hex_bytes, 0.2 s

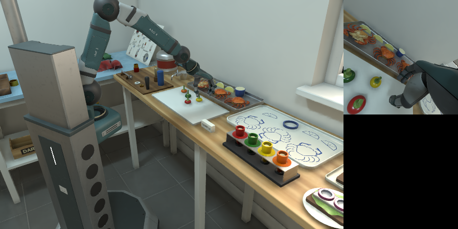R 134 528 1215, 0 100 0, 95 0 30, 45, tips 15 17 124, 24 77 125, 7 77 125. Base. Camera 605, -2 46 89, 100 4 0

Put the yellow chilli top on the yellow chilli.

9827F88238057E9744859800800800800800800800800800800800800
